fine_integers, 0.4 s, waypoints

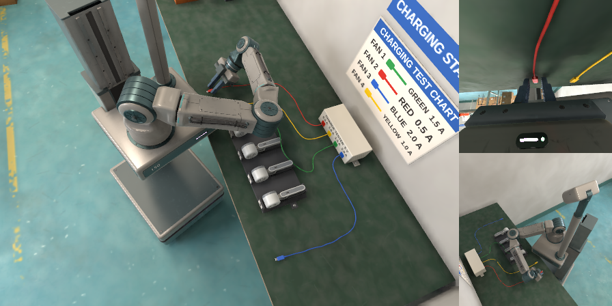R -6 329 18, -17 -64 -75, 96 -26 1, 24. Base. Camera 592 -161 991, -30 32 -90, 65 76 6
-626,32855,1756,20608,15644,-7722,2410,0,0,0

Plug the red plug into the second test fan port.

-623,32862,1729,20617,15642,-7719,10,13,0,-3
